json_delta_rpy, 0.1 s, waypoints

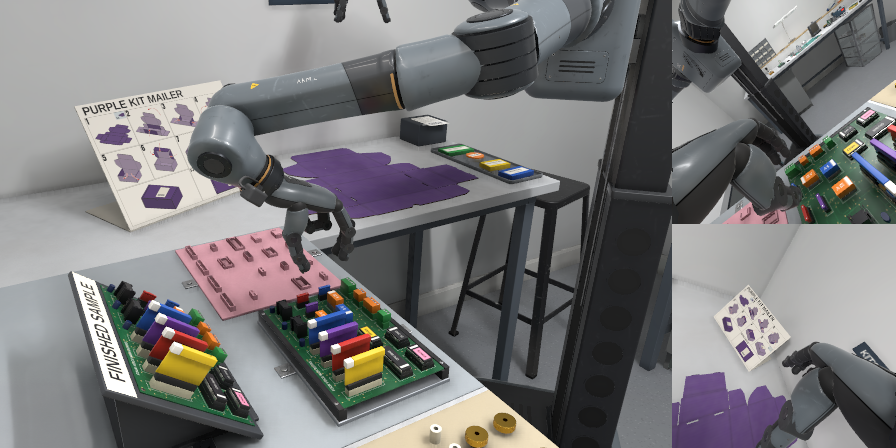R 508 -196 1239, 0 0 -100, 100 0 0, 96, tips 17 -13 122, 29 106 123, 6 107 125, -18 107 121. L 385 519 963, -12 -8 -99, 72 68 -14, 42, tips 17 -18 124, 26 -76 125, 6 -76 124, -13 -41 66. Base. Camera 159 1225 1342, 26 -88 -41, -96 -28 0

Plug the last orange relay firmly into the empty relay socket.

{"right": {"position": {"x": -0.2, "y": -0.4, "z": 0.0}}, "left": {"position": {"x": 0.4, "y": 0.3, "z": 15.7}, "rotation": {"roll": 0.1, "pitch": -0.8, "yaw": 0.0}, "grip": 0.50, "thumb": {"thumb_x": 0.0, "thumb_y": 5.0, "thumb_z": 0.0}, "index": {"index_x": 0.5, "index_y": -5.0, "index_z": 0.0}, "middle": {"middle_x": 0.0, "middle_y": -5.4, "middle_z": 0.0}, "ring": {"ring_x": -0.2, "ring_y": 0.1, "ring_z": -0.8}}}
